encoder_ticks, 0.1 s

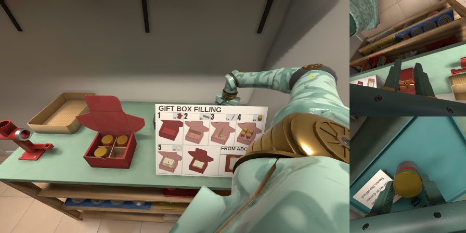R joints 111 93 -130 73 -104 76 -142, 312 -675 73, 0 -1 -100, 98 17 0, 50. L joints 80 53 -64 91 132 -107 -19, 521 255 237, 2 -39 -92, 100 0 2, 24. Torso joints 337. Base. Head -48 42. Camera 122 -63 580, 50 -55 -67, -74 -67 0
3307,3102,569,2884,862,2911,435,50,2962,2648,1322,3083,3551,833,1827,24,337,0,0,2048,1501,2525

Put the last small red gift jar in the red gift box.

3312,3112,583,2894,841,2931,433,40,2962,2649,1322,3084,3551,833,1827,24,337,0,0,2048,1501,2525
